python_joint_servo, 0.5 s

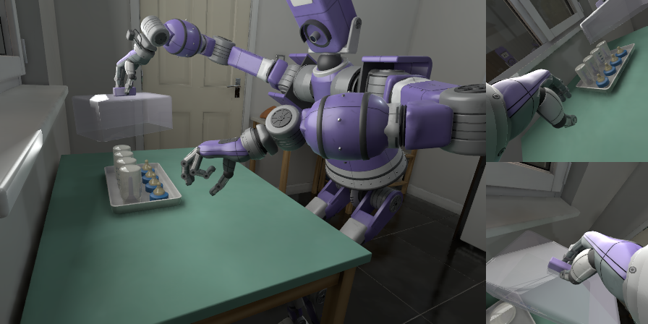R joints 150 52 -111 81 -111 85 -87, 633 -394 1048, 16 7 -99, 45 -90 1, 10, tips 15 34 124, 23 59 126, 6 60 125, -10 42 56. L joints 117 64 -99 121 41 -30 48, 539 125 898, 29 -21 -93, -75 55 -36, 40, tips 15 -20 124, 24 -75 125, 7 -74 125, -10 -40 66. Torso joints 354. Base. Camera 750 676 1142, -46 -83 -30, -88 47 7
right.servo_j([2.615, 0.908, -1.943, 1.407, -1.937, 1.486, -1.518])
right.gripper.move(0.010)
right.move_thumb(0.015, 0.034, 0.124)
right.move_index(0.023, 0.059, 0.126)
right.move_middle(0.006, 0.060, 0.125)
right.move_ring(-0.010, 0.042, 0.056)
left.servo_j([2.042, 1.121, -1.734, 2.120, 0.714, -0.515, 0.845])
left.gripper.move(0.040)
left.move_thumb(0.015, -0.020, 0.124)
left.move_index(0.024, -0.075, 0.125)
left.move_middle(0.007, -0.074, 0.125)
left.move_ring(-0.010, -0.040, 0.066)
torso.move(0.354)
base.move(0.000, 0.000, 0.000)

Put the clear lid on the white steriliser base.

right.servo_j([2.611, 0.925, -1.897, 1.528, -1.912, 1.405, -1.642])
right.gripper.move(0.000)
right.move_thumb(0.018, 0.063, 0.111)
right.move_index(0.021, 0.044, 0.119)
right.move_middle(0.005, 0.046, 0.118)
right.move_ring(-0.010, 0.043, 0.056)
left.move_index(0.024, -0.074, 0.125)
left.move_ring(-0.010, -0.041, 0.065)
